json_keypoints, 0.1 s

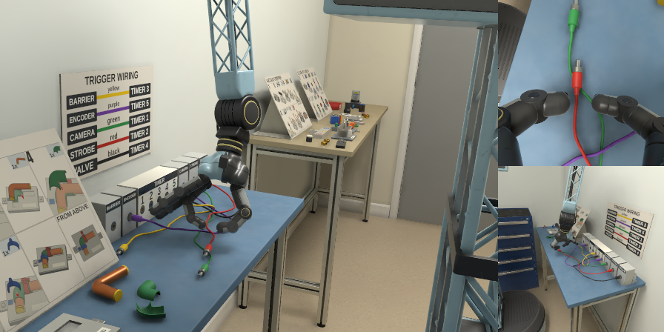R 445 -128 909, 2 48 -88, 97 19 12, 23, tips 0 -24 157, 30 125 156, 0 22 160, -30 125 157. Camera 48 921 1350, 28 -93 -25, -95 -30 6
{"arm": {"points": [443.1, -185.9, 1013.8, 424.1, -132.0, 906.1, 465.7, -123.9, 911.3], "thumb": [0.0, -24.1, 157.3], "index": [30.3, 125.1, 156.4], "middle": [0.0, 21.9, 160.1], "ring": [-30.3, 124.8, 156.9]}}

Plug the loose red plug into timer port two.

{"arm": {"points": [441.0, -175.4, 996.2, 421.9, -121.7, 888.5, 463.4, -113.5, 893.6], "thumb": [0.0, -24.3, 157.4], "index": [30.3, 125.6, 155.9], "middle": [0.0, 22.5, 159.8], "ring": [-30.3, 124.6, 157.3]}}
